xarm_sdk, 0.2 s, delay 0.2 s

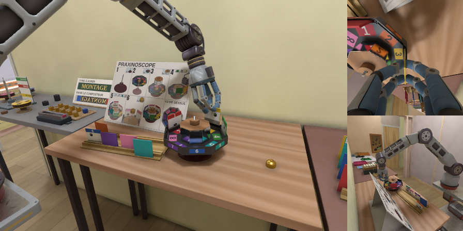R 872 -317 130, -11 -38 -92, 96 -26 -1, 0, tips 19 -7 147, 18 7 147, -18 6 146, -18 -7 146. Base. Camera 228 -565 380, 79 49 -37, 51 -86 -5
arm.set_servo_cartesian([871.6, -317.4, 129.9, -179.4, 23.5, 74.9])
arm.set_gripper_position(0)
arm.move_thumb(18.6, -6.8, 146.9)
arm.move_index(18.4, 6.5, 146.7)
arm.move_middle(-18.4, 6.4, 146.1)
arm.move_ring(-18.4, -7.1, 145.8)
base.move(0.0, 0.0, 0.0)

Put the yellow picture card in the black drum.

arm.set_servo_cartesian([872.5, -317.9, 111.8, -178.4, 23.3, 75.3])
arm.move_thumb(18.6, -7.8, 146.8)
arm.move_index(18.4, 7.6, 146.7)
arm.move_middle(-18.4, 7.5, 146.1)
arm.move_ring(-18.4, -8.2, 145.8)
